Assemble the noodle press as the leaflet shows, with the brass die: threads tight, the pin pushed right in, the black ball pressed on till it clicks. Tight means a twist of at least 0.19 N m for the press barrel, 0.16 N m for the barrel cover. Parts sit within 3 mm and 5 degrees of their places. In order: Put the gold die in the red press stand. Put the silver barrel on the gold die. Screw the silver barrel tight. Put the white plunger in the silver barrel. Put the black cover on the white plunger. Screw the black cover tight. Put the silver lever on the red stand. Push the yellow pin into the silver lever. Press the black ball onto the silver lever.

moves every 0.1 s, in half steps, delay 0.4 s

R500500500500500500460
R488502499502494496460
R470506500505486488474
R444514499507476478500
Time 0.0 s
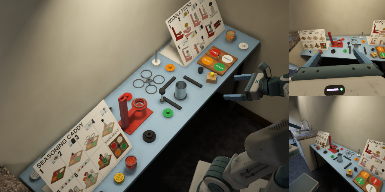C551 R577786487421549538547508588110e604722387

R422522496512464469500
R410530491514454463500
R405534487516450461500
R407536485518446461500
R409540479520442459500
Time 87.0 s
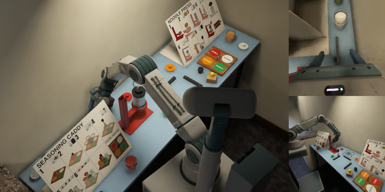C551 R430880521465582455421500561085e493771500

hold
hold
R498506498
R494522494498502500500
R491540489
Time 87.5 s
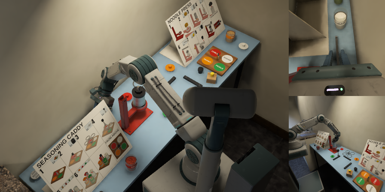C551 R430880521465582455421500561026e493771500

R489550487
R489546487
R491538487
R492524492
R496512496
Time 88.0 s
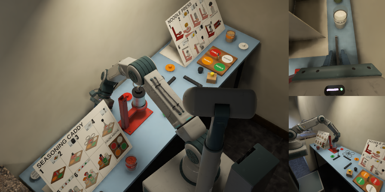C551 R429884520465582454421500562026e492774501

hold
hold
R500500500500500500474
hold
hold
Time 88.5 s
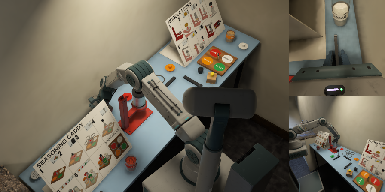C551 R427893518465582454421500562026e490780502

hold
R500498500
R500482500
R502460500
R502432500
R506414500
R512390505
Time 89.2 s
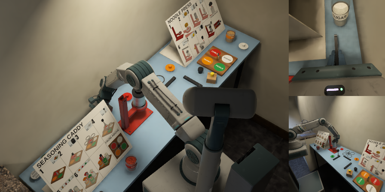C551 R427893518465582454421500562010e490780502

R524374509
R539366514
R553370517500500500500
R567378522
R579384524500502500500
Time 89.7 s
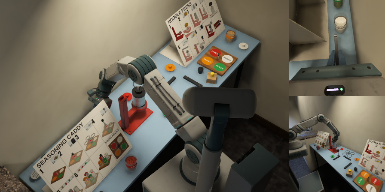C551 R429873518464582454421500562010e495763497

R591394529
R600404531
R610418534
R616432534500502500500
R618456532
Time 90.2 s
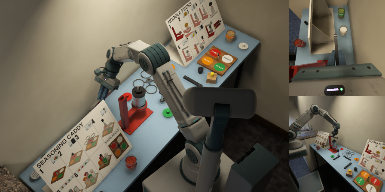C551 R442845522464582455422500562010e506746491

R613484528
R585522517498500498500
R556548505
R524556497e495514516
R506544494e489512511
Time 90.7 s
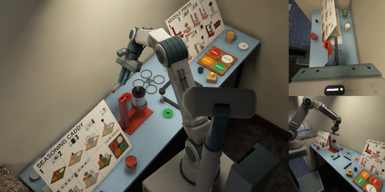C551 R469826531463582456423499564010e521734487

R498524496502502500500
hold
hold
hold
hold
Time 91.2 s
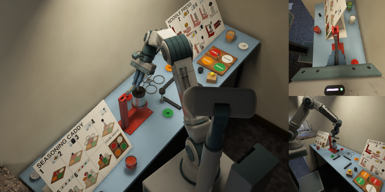C551 R481836532464582455423501564010e523736491

R500500498
R498504496
R496506494500498500500
R492504494
R492500492
R492498492
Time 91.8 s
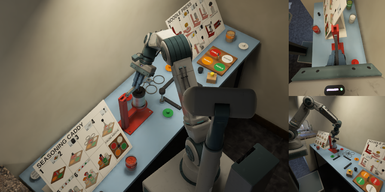C551 R481837532463582456423500564010e523736491

R492498492
R492500492
R493500490
R493498490
R493498490
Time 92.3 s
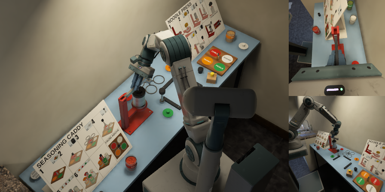C551 R479838530463582455423500564010e523736490

R492498492
R493498490
R493498490
R493498490
R496500494
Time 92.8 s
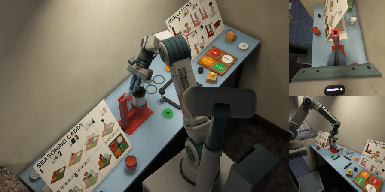C551 R477838527463582455423500564010e522735489

R500498500
hold
hold
hold
hold
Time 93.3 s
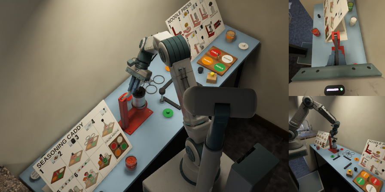C551 R476838526463582456423500564010e522734488

hold
R500498500500500500529
R500500498
hold
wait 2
R504488504
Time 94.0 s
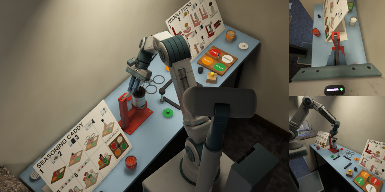C551 R476838526463582455423500564027e522735488

R509472511
R515460517504500500500
R517460517508498500500
R525468525520490501500
R538480534536482502500
R550488545550474501500
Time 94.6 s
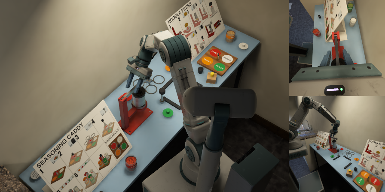C551 R478833527463582456423500564039e523733487

R555492549560468499500
R557492553564464495500
R559494553567464492500
R559492553565464487500
R559492551563464483500
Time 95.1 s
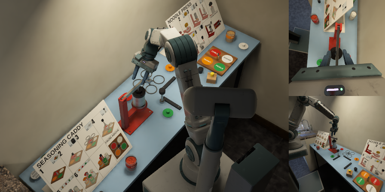C551 R487828537468592479414480546039e528726479

R557492551561464479500
R557494551561464477500
R554492547557466475500
R548492541549472475500
R536494532537480480500
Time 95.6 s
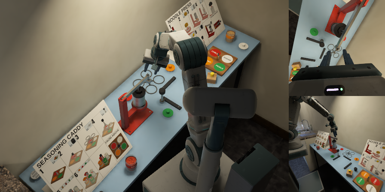C551 R500826549476595519404474507039e533720470

R527496523527486485500
R517498513515492491500
R506500504506498496500
hold
hold
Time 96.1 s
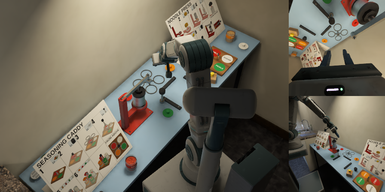C551 R512824560484583554403498474039e538717465

R500500500500500500500
B498500500
B489500500
B474500499
B458500499
B448500499
